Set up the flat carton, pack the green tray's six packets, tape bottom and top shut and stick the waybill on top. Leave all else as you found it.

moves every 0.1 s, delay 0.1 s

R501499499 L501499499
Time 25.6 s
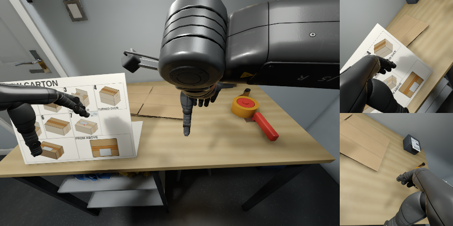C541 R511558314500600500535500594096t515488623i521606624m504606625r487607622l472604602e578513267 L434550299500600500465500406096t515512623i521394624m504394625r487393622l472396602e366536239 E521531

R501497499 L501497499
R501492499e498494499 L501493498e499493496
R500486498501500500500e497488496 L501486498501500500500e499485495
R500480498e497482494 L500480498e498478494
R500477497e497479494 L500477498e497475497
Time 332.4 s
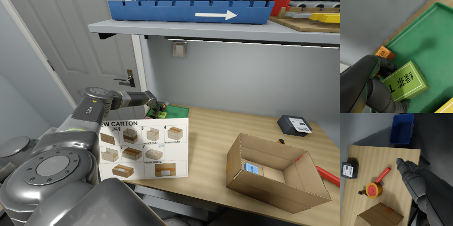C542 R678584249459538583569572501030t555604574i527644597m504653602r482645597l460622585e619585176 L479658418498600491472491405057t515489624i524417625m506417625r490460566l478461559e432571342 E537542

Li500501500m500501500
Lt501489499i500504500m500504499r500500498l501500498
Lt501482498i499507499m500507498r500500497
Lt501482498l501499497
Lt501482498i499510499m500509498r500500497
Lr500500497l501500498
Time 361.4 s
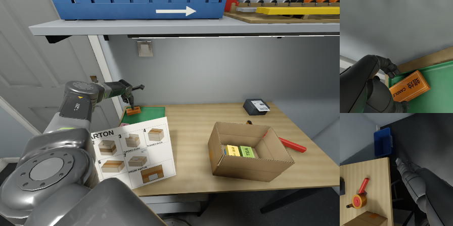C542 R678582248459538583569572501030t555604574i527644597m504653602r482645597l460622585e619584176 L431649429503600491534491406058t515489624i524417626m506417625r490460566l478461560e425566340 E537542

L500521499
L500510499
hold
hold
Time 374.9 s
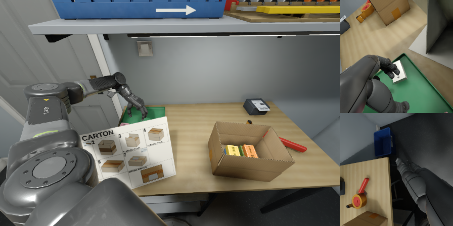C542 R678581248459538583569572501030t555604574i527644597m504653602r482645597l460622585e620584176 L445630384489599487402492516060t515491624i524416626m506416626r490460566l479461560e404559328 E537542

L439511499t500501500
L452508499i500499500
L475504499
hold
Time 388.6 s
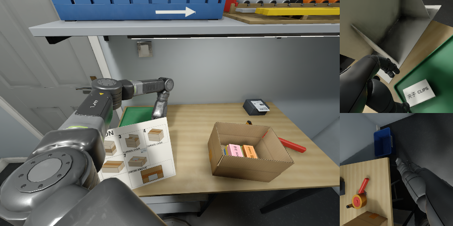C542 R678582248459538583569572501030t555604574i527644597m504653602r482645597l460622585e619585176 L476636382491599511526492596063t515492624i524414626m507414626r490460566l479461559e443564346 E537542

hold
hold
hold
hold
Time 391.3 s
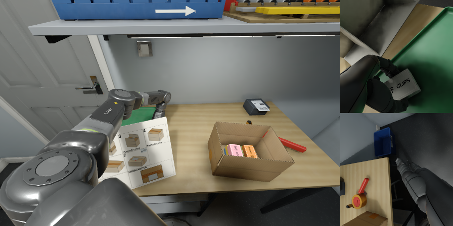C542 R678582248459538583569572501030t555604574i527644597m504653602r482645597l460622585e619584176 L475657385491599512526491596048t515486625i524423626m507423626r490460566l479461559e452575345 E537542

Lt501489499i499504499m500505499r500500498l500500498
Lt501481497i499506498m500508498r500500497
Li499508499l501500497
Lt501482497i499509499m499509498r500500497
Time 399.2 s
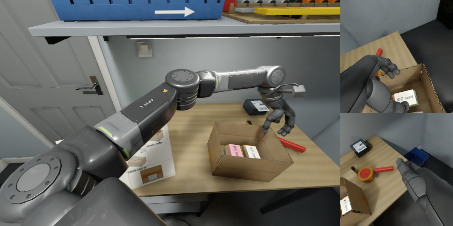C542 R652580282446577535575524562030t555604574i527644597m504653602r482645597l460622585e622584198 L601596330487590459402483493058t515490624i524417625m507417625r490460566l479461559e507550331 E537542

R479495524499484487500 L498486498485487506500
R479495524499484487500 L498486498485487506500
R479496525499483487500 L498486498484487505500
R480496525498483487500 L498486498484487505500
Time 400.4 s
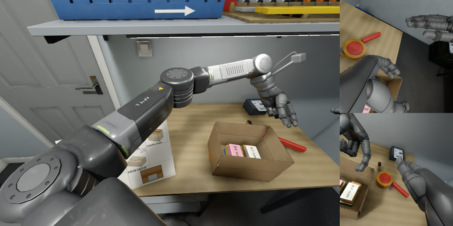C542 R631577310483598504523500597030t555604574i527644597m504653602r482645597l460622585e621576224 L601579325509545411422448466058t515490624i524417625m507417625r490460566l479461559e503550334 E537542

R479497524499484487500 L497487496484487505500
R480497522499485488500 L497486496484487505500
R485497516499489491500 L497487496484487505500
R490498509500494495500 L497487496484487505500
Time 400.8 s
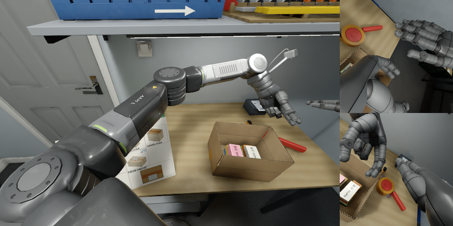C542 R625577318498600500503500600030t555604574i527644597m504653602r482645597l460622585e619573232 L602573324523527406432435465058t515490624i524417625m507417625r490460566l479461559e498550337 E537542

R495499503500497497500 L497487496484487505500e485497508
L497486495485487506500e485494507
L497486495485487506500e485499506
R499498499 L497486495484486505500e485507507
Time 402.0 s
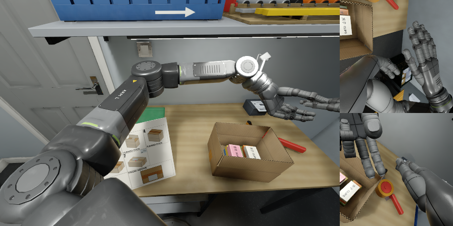C542 R624577319500600500501500600030t555604574i527644597m504653602r482645597l460622585e619574232 L602557319570481431464407489058t515490624i524417625m507417625r490460566l479461559e480547344 E537542

L498490496490492504500e495498501
Le500500500
hold
hold
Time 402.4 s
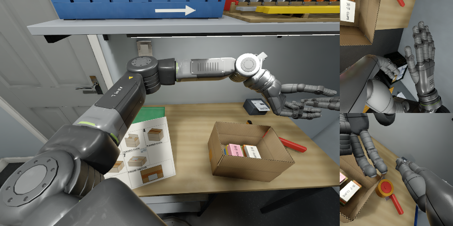C542 R624576319500600500501500600030t555604574i527644597m504653602r482645597l460622585e619573233 L602554319575478438468405495058t515490624i524417625m507417625r490460566l479461559e479545344 E537542

hold
Rt503498501i500498502
Rt519481512i499490511m501494506r500491508l500499502
Rt521452530i498482517m501481515r502452523l501484513
Rt500424544i498473520m502465520r506409505l510441516
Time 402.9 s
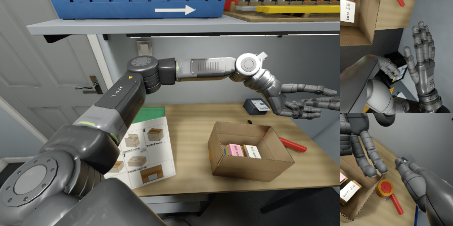C542 R624576319500600500501500600034t567595580i526638603m505650606r482639603l460622586e619573233 L602554319575478438468405495058t515490624i524417625m507417625r490460566l479461559e479545344 E537542

Rt457410539i498473517m501464516r507410466l517420486
Rt446428521i499481510r505445447l515438463
Rt457457505i499489505m500486503l512474462
Rt480481497l505498481
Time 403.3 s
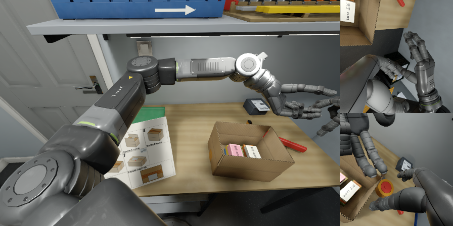C542 R624576319500600500501500600095t531500626i524609623m506611625r490541574l477539571e619573233 L602554319575478437468405495058t515490624i524417625m507417625r490460566l479461559e479545344 E537542

Ri500498501r500500496l502500493
Rt494497499l501501497
Lt505497501i500496500m500499500
Lt529483499i501484498m500488502r500501505l500500501
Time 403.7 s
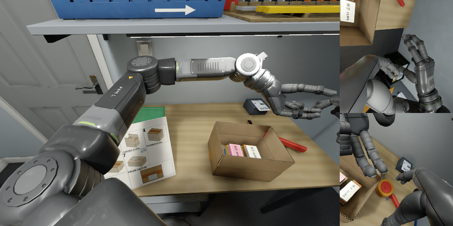C542 R624576319500600500501500600096t517488623i524606624m506607626r490540566l479539560e619573233 L602554319575478437468405495058t515490624i524417625m507417625r490460566l479461559e479545344 E537542

Lt551459487i502464491m499466499r499491535l500500514
Lt550438469i502454481m498447488r494449554l492479540
Lt521429456i502459475m498447478r493405532l483436538
Lt491442460i501476481m499465479r494405497l478420511
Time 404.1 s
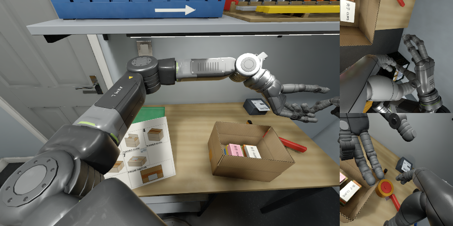C542 R624576319500600500501500600096t515487623i524606624m506607626r490540566l479539560e619573233 L602554319575478437468405495054t572442606i526374613m505373621r488435615l477454589e479545344 E537542

Lt484467476m499485488r497442477l487437487
Lt489487491i500495495m500494494l496473483
Lt494495497r500495494l501492492
Lt496498500l501499498 B499498503
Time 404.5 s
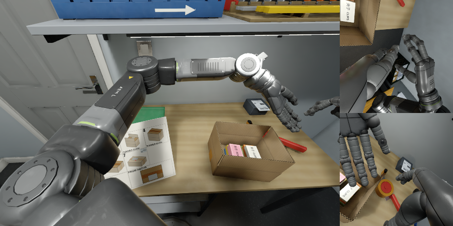C542 R624576319500600500501500600096t515487623i524606624m506607626r490540566l479539560e619573233 L602554319575478437468405495030t559398574i527357597m504348603r483356599l459379588e479545344 E537542

Lm500499499r500499499l501497497 B497492511
B495483523
B492474535
L502499495t501500500l500500499 B490465547
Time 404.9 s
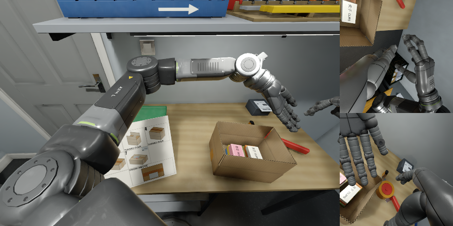C542 R624576319501600500501500600096t515487623i524606624m506607626r490540566l479539560e620573231 L602554318575478438468405495030t556396574i527356597m505347602r482355597l461378587e480545343 E537542

Ll500500499 B488458556
B487453564
B486448571
Lt499500500 B486445575
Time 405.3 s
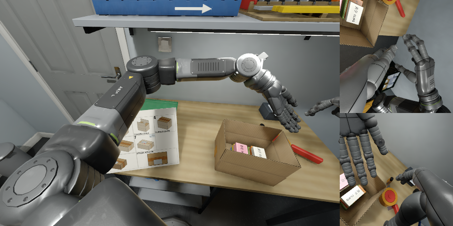C542 R624576319500600500501500600096t515487623i524606624m506607626r490540566l479539560e621573234 L602554318575478437468405495030t557396574i527356597m505347602r483355597l460377585e478545341 E537542

B485443577
B485442578
B486444575
B486447573
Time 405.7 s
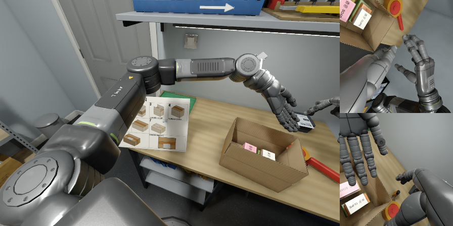C542 R624576319500600500501500600096t515487623i524606624m506607626r490540566l479539560e621573234 L602554319575478437468405495030t555396574i527356597m505347602r483355597l460377585e478545341 E537542

B487452566
B488457558
R497498502500500500500 B490463550
B492471539
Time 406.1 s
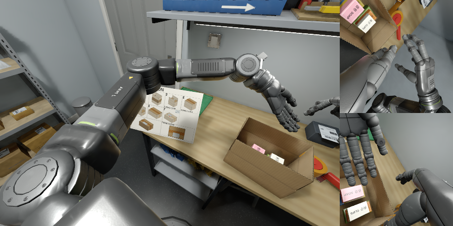C542 R624576320500600500501500600096t515487623i524606624m506607626r490540566l479539560e619573234 L602554319575478438468405495030t555396574i527356597m505347602r483355597l460377585e478545343 E537542

B494480528
R497499501 B496489516
hold
hold
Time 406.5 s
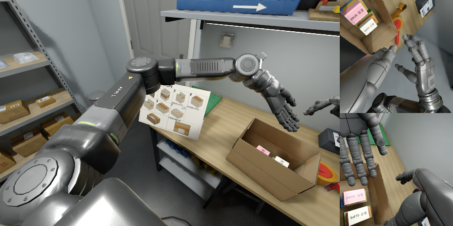C542 R623576320500600500501500600096t515487623i524606624m506607626r490540566l479539560e618573234 L601554319575478438468405495030t555396574i527356597m505347602r483355597l460377585e478546345 E537542

hold
hold
hold
hold
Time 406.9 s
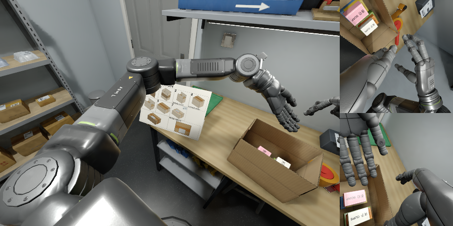C542 R624576319500600500501500600096t515487623i524606624m506607626r490540566l479539560e619573232 L602554319575478438468405495030t555396574i527356597m505347602r483355597l460377585e479545344 E537542

hold
hold
hold
R498500500 L498501499e501506500
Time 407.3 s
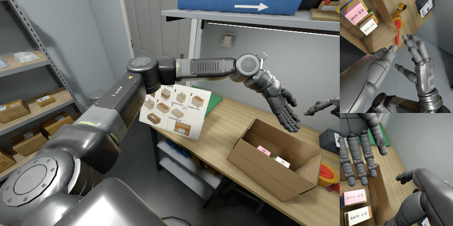C542 R624576319500600500501500600096t515487623i524606624m506607626r490540566l479539560e619573233 L602554319575478437468405495030t555396574i527356597m505347602r483355597l460377585e479545344 E537542

R499506499e501504503 L499506499e502522501
R499515499e498518503 L499514499e504540501
R499522499e497526504 L499521500e505549501
R499531500e497534504 L499531500e505555500
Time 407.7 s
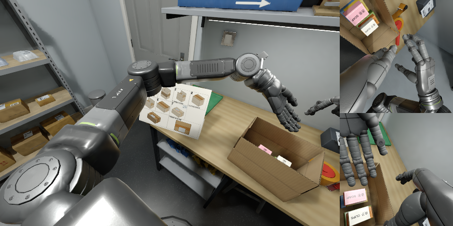C542 R624577319500600500501500600096t515487623i524606624m506607626r490540566l479539560e618576233 L602554318575478437468405495030t556396574i527356597m505347602r483355597l460377585e479554345 E537542

R499527500e499529503 L499527500e505549500
R499520500e500523504 L499520500e505538500
R498517499500500500500e501521504 L499517499e505533500
R498519499e501523504 L499519499e505535500
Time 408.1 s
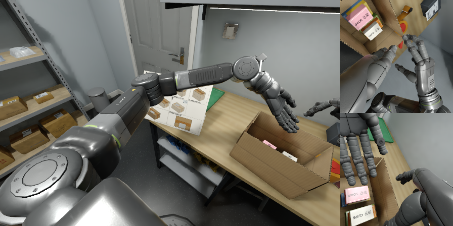C543 R623578318500600500501500600096t515487623i524606624m506607626r490540566l479539560e617578233 L601556317575478438468405495030t556396574i527356597m505347602r483355597l460377585e480562343 E537542

R499519500e502524504 L499520499e506537500
R499519500e502524505 L499519499e507539500
R499515499e502523506 L499516499e508540500
Re502516506 L498508499e509533498
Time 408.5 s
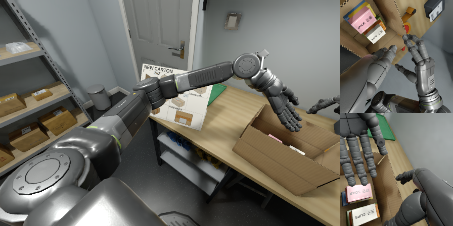C544 R621577316500600500501500600096t515487623i524606624m506607626r490540566l479539560e616578232 L599555315575478438468405495030t556396574i527356597m505347602r483355597l460377585e481568341 E537542

L498500498e507519498
hold
hold
hold
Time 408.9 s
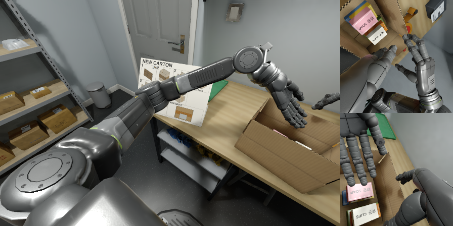C545 R620574314500600500501500600096t515487623i524606624m506607626r490540566l479539560e616576232 L598552313575478438468405495030t556396574i527356597m505347602r483355597l460377585e481568340 E537542

hold
E497500
E480500
E452501
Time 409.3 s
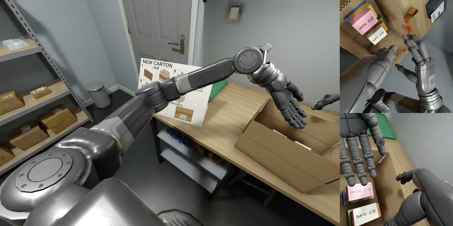C544 R620574315500600500501500600096t515487623i524606624m506607626r490540566l479539560e616576232 L598552314575478438468405495030t556396574i527356597m505347602r483355597l460377585e481569340 E537542

R498499499 E418501
E388502
E369503
E366503
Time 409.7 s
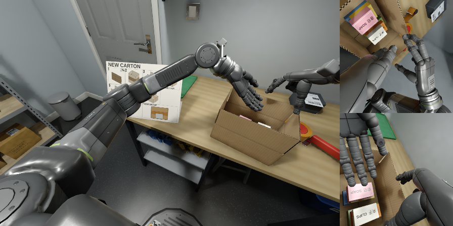C545 R582574352500600500465500594096t515487623i524606624m506607626r490540566l479539560e607576273 L562552343592478468472405484030t556396574i527356597m505347602r483355597l460377585e443568326 E516543

E377503
E402502
E436501
hold
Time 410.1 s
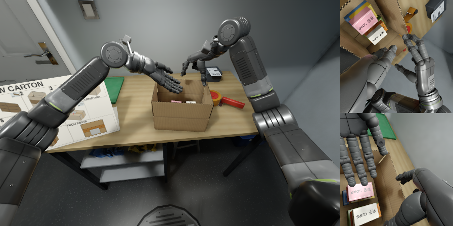C546 R513574376500600500424500565096t515487623i524606624m506607626r490540566l479539560e572575320 L499552359596478517483405472030t556396574i527356597m505347602r483355597l460377585e403568287 E487543

hold
hold
hold
hold
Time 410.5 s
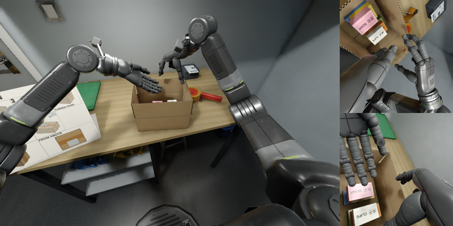C546 R502574377500600500420500560096t515487623i524606624m506607626r490540566l479539560e566575325 L489552359595478524485405471030t556396574i527356597m505347602r483355597l460377585e399568280 E483543

hold
R500508500 L499503500
R500519501500499500500 L499509500500499500500
R500531502 L499522498
R499536505 L500532494
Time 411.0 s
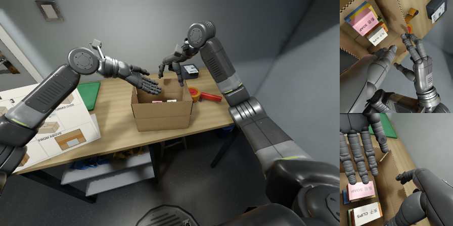C546 R502579378500600500419500559096t515487623i524606624m506607626r490540566l479539560e566577324 L489554359594478524485405471030t556396574i527356597m505347602r483355597l460377585e399569279 E483543

R499534509 L501534489
R498526514 L502526483
R497514519 L502514477
R497505522501500500500 L502509475
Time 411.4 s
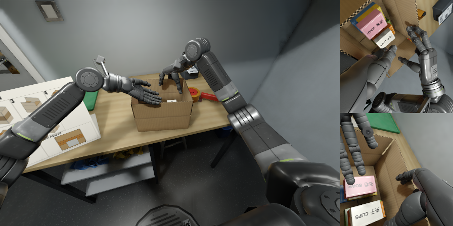C546 R501591382500600499419500559096t515487623i524606624m506606626r490540566l479539560e567583322 L490566355594478525486405471030t556396574i527356597m505347602r483355598l461378586e397576276 E483543

R498500516m500501499 L502502482r499499499
R499499506 L501500492r497499498
R501494488m498504499 L499495510r496500499
R503487474m498506499 L497488524
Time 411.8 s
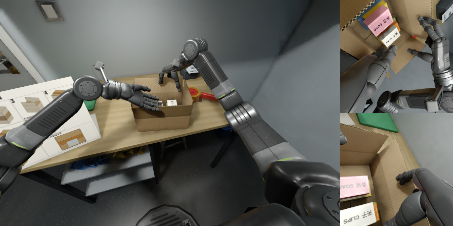C546 R501592386500600500419500558096t515487623i524606624m508603626r490540566l479539560e565582323 L490566351594478524485406471030t556396574i527356597m505347602r484356599l461377585e395578273 E483543

R504471471m497506499 L497472527r496498498
R503459476500499500500m498504499 L494458522
R505467487500493500500m500499500 L477467513r501500500
R507485496500487500500 L458484508e488491493
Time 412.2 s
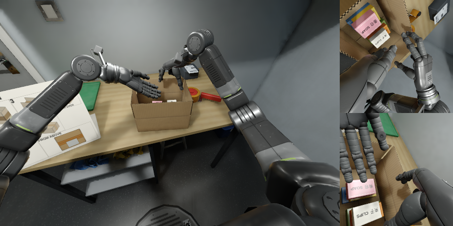C546 R502580377500600501417499556096t515487623i524606624m505609625r490540566l479539560e567579323 L486555360595478524485405471030t556396574i527356597m505347602r481355597l460377585e399571279 E483543

R509499503499483500500 L445498505e482499486
R509501504499482500500 L444499505e484500487
R510502504500482500500 L444500505e486500488
R511502504500482500500 L446500504e488498490
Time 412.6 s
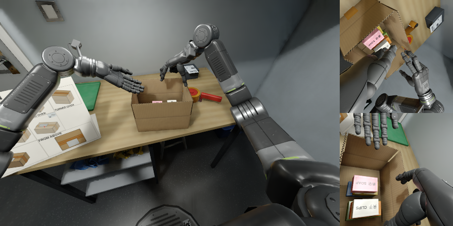C546 R506581379500600500406500535096t515487623i524606624m506607625r490540566l479539560e568577324 L465554363594478525485405471030t556396574i527356597m505347602r482355597l460377585e392570274 E483543

R511501505500482500500 L453499503
R510501505500482500500 L463499502
R510502504500483500500 L479499501
R510501504500483500500 L492499500
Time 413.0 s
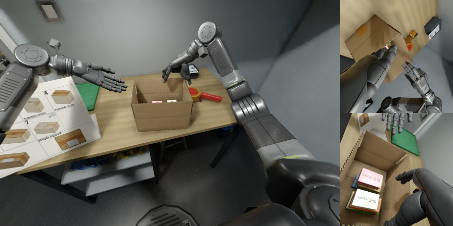C546 R510581381500600500401500514096t515487623i524606624m506607625r490540566l479539560e567574325 L451555364594478525485405471030t556396574i527356597m505347602r482355597l460377585e390570271 E483543

R511502504500482500500
R510501504501483500500
R507501502501489500500
R502499500
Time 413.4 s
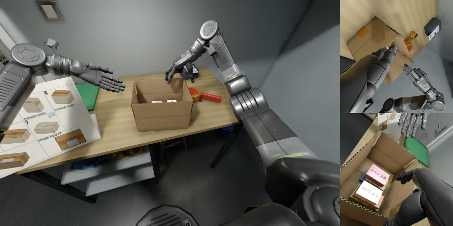C546 R514583383499600500401499490096t515487623i524606624m506607625r490540566l479539560e564569327 L450555364594478525485405471030t556396574i527356597m505347602r482355597l460377585e390569271 E483543

hold
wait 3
R501499499 L501499499
hold
hold
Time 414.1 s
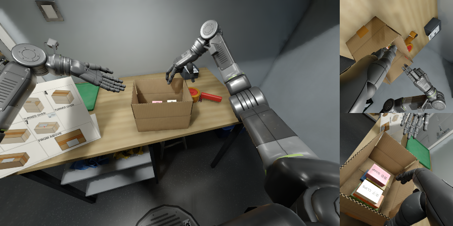C546 R514583383500600500401500489096t515487623i524606624m506607625r490540566l479539560e564569327 L450555364594478525485405471030t556396574i527356597m505347602r482355597l460377585e390569271 E483543

R501499499
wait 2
R499508500500499499500 L501513498500499499500
R498518501500498499500 L503526497500498499500
R497524502499498499500 L504535497500498500500
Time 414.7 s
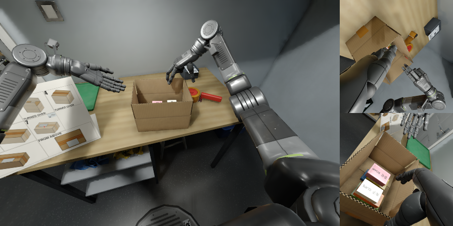C546 R514585384500600500401500489096t515487623i524606624m506607625r490540566l479539560e564570327 L450558364594477525485405471030t556396574i527356597m505347602r482355597l460377585e389573270 E483543

R497522502499498500500 L504531497501498500500
R495514501 L508521498
R492506499 L513509499500499500500
R487501497 L518501500
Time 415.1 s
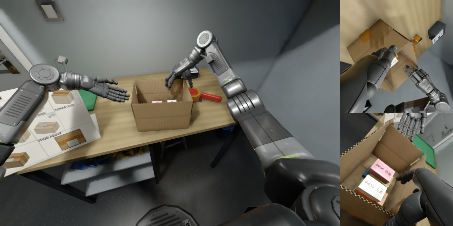C546 R513592385501600499401500487096t515487623i524606624m506607625r490540566l479539560e563572326 L452568364593477527485406470030t556396574i527356597m505347602r482355597l460377585e389578268 E483543

R484500496 L518499501
R482501496 L518499502
R481502496 L518500502
R481504496t500502501 L518502501
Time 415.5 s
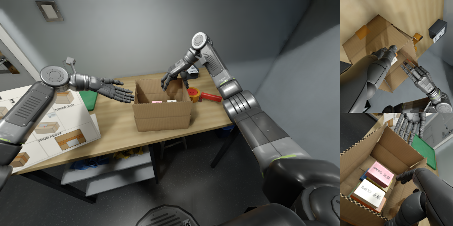C546 R506593384501600499401501487096t515485622i524606624m506607625r490540566l479539560e559573327 L459569365593478528486405471031t556396574i527356597m505345601r482355597l460377585e392578270 E483543

R482505496t500504501 L519504501m499502502
R485506497t500505502 L518506501e507503505
R487506497t500506502 L518508502m499503504e507504504
R491505498t500508503 L517509501
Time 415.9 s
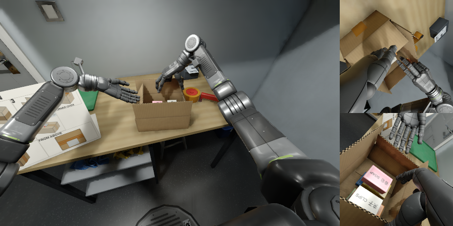C546 R500595383501600499401501487096t515482621i524606624m506607625r490540566l479539560e555574327 L465571366594479528487405471031t556396574i527356597m505344599r482355597l460377585e394579272 E483543

R494504498t500510503 L516511501m499504505
R496503499t501511504 L514512501
R496503498t501512504 L512513500
R496503498t501511504 L510513500m498503503
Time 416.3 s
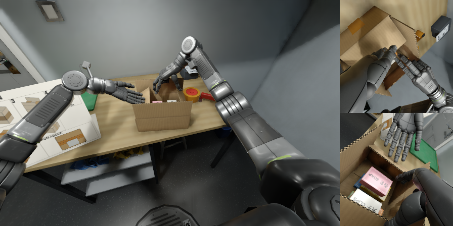C546 R498597383501600499401501487096t515485622i524606624m506607625r490540566l479539560e554574327 L470575366594479528487405470030t556396574i527356597m505347603r482355597l460377585e396581273 E483543

R496503498t500510503 L508513500
L506509499m497501500
R498501499 L503504499m498499499
hold
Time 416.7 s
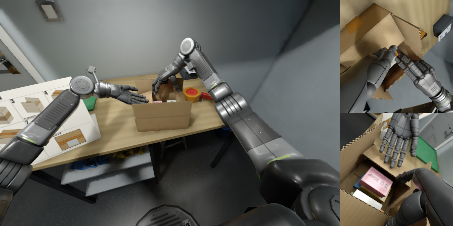C546 R497598383501600499401501487096t515488623i524606624m506607625r490540566l479539560e554575326 L473579367594478528487405470028t556396574i527356597m504350605r483356598l460377585e397583273 E483543

Rl500499499 Lm499497498
Lm499498497
R497500498 L499502499
R493501497 L498503499
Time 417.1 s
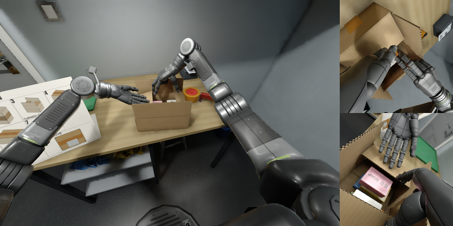C546 R497598383501600499401501487096t515489623i524606624m506607625r490540566l479539559e553575326 L473579367594478528486406470028t556396574i527356597m504350606r482355597l460377585e398583273 E483543

R490503496 L497504499500501499500m499496495
R488505496t501507502 L497505499
R488507497500501501500 L498505499m500495493
R488509497 L498504499m500494492r500498498
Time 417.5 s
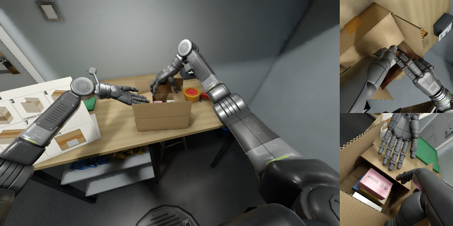C546 R493600382501600499401501487096t515488623i524606624m506607625r490540566l479539559e551576326 L472580367594477527485406470028t556396574i527356597m504351608r482357599l460377585e398584273 E483543

R489510497 L499504499m500494491
R490512497 Lm500494491
R491513497 L498503499m500494490r500498497
R492513497 L498503499m500494490r500498497
